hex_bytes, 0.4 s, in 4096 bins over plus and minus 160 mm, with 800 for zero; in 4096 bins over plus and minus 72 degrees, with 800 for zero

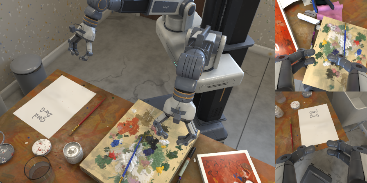R -260 694 831, -41 82 -41, -71 0 71, 26, tips 0 -22 129, 12 21 131, -12 21 131. L 103 685 418, -15 91 -39, -94 0 35, 28, tips 0 23 130, 12 -22 131, -12 -22 131. Camera 836, 0 74 67, 100 1 0

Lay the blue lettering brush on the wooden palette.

done
